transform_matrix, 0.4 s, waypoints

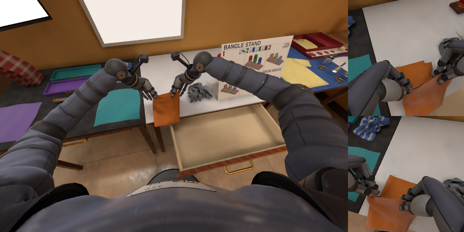R 532 -19 895, -39 46 -80, 92 9 -39, 0, tips 15 42 126, 23 54 127, 2 52 127, -12 44 119, -28 49 109. L 526 71 896, -29 -53 -80, -92 -8 39, 0, tips 13 -44 124, 22 -52 126, 3 -50 127, -11 -43 119, -27 -49 109. Base. Head -3 58. Camera 119 -3 1345, 53 -3 -85, -5 -100 0
right matrix: 0.115 0.915 -0.386 0.532 0.881 0.085 0.465 -0.019 0.458 -0.394 -0.797 0.895; gripper: 0.000; thumb: 0.015 0.042 0.126; index: 0.023 0.054 0.127; middle: 0.002 0.052 0.127; ring: -0.012 0.044 0.119; little: -0.028 0.049 0.109
left matrix: 0.268 -0.919 -0.289 0.526 -0.847 -0.081 -0.526 0.071 0.460 0.386 -0.800 0.896; gripper: 0.000; thumb: 0.013 -0.044 0.124; index: 0.022 -0.052 0.126; middle: 0.003 -0.050 0.127; ring: -0.011 -0.043 0.119; little: -0.027 -0.049 0.109
base: 0.000 0.000 0.000
head: -0.054 1.012

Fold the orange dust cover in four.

right matrix: 0.148 0.906 -0.396 0.560 0.878 0.064 0.475 -0.019 0.456 -0.418 -0.786 0.872; thumb: 0.021 0.090 0.098; index: 0.017 0.024 0.112; middle: 0.005 0.037 0.118
left matrix: 0.265 -0.910 -0.318 0.555 -0.851 -0.066 -0.520 0.074 0.453 0.409 -0.792 0.873; thumb: 0.021 -0.087 0.099; index: 0.018 -0.025 0.112; middle: 0.006 -0.035 0.119
